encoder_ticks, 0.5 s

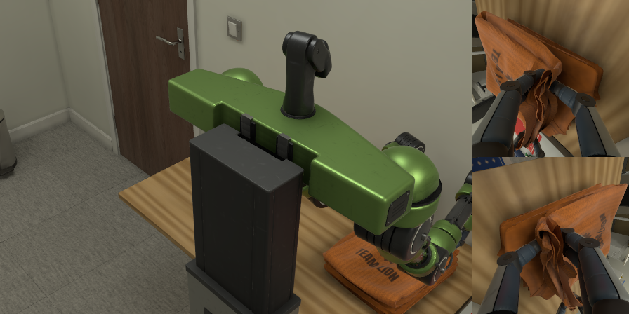R joints -6 34 69 -2 -98 -162, 596 -149 883, -56 13 -82, -80 18 57, 2, tips 0 -11 145, 12 9 148, -12 9 148. L joints -13 39 60 -2 -95 -155, 610 65 885, -56 -12 -82, 80 17 -57, 1, tips 0 0 144, 12 -15 151, -12 -21 145. Torso joints 615. Base. Camera -716 -625 2109, 56 60 -58, 73 -68 0
1985,2437,2830,2031,932,206,2,0,-11,145,12,9,148,-12,9,148,1896,2497,2729,2025,972,283,1,0,0,144,12,-15,151,-12,-21,145,615,0,0,2048

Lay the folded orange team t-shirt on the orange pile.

1990,2468,2745,2040,968,204,0,0,10,135,12,-11,139,-12,-8,139,1900,2528,2639,2029,1015,286,0,0,-17,135,12,15,138,-12,-14,143,615,0,0,2048
